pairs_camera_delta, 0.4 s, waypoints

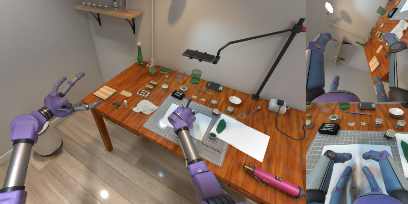R 225 92 1007, 38 2 92, 39 91 -18, 50, tips 0 -35 179, 36 0 179, 4 35 178, -35 -4 179. L -371 -58 786, 43 -56 71, 83 56 -6, 195, tips 0 110 179, 110 0 179, 0 -110 179, -110 0 179. Camera 786, 0 -74 -68

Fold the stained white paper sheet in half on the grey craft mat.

R: position x=-2 y=+10 z=+3 rotation rx=-0.2 ry=+0.1 rz=-0.1 grip=-14 thumb thumb_x=+0 thumb_y=+8 thumb_z=+0 index index_x=-9 index_y=+0 index_z=+0 middle middle_x=-4 middle_y=-8 middle_z=+1 ring ring_x=+9 ring_y=+4 ring_z=+1 | L: position x=+0 y=+0 z=+0
